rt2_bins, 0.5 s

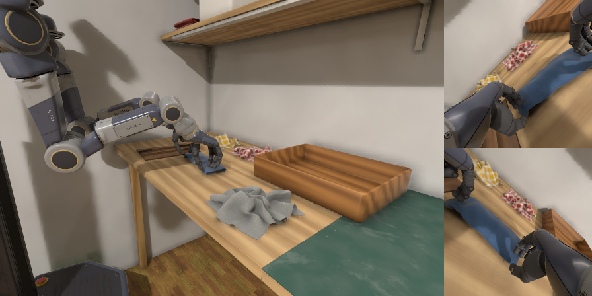R 531 -178 795, 6 1 -100, 98 18 6, 20, tips 15 30 124, 21 65 125, 4 65 125, -13 66 122, -28 68 109. L 527 30 797, 6 -1 -100, -100 6 -6, 22, tips 15 -28 124, 24 -65 125, 6 -65 125, -10 -40 66, -21 -39 60. Base. Camera 226 -893 1070, 44 86 -27, 89 -46 1

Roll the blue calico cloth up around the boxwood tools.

0 130 128 117 128 128 128 197 128 128 128 128 128 128 128 128 128 128 128 128 128 128 128 130 128 116 128 128 128 196 128 128 128 128 128 128 128 128 128 128 128 128 128 128 128 128 128 128
